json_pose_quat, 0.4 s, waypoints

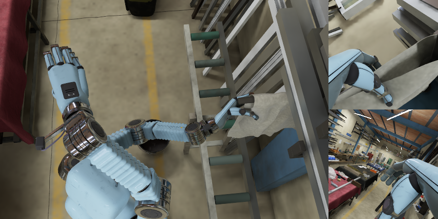R 193 213 1959, 1 45 -89, 53 75 38, 108, tips 16 23 126, 25 155 127, 7 155 127, -11 156 122, -28 156 103. L 631 -228 1592, 26 -96 14, -96 -27 -8, 33, tips 16 -65 127, 25 -114 127, 6 -115 127, -11 -115 122, -28 -120 106. Camera 86 -255 2686, 28 25 -93, 64 -77 -2
{"right": {"position": [0.193, 0.213, 1.959], "rotation": [0.060, -0.271, -0.934, -0.223], "gripper": 0.108, "thumb": [0.016, 0.023, 0.126], "index": [0.025, 0.155, 0.127], "middle": [0.007, 0.155, 0.127], "ring": [-0.011, 0.156, 0.122], "little": [-0.028, 0.156, 0.103]}, "left": {"position": [0.631, -0.228, 1.592], "rotation": [0.434, 0.503, -0.420, 0.618], "gripper": 0.033, "thumb": [0.016, -0.065, 0.127], "index": [0.025, -0.114, 0.127], "middle": [0.006, -0.115, 0.127], "ring": [-0.011, -0.115, 0.122], "little": [-0.028, -0.120, 0.106]}}

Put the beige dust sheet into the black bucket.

{"left": {"gripper": 0.017, "thumb": [0.017, -0.074, 0.126], "index": [0.025, -0.106, 0.127], "middle": [0.006, -0.106, 0.127], "ring": [-0.011, -0.107, 0.122], "little": [-0.028, -0.112, 0.106]}}
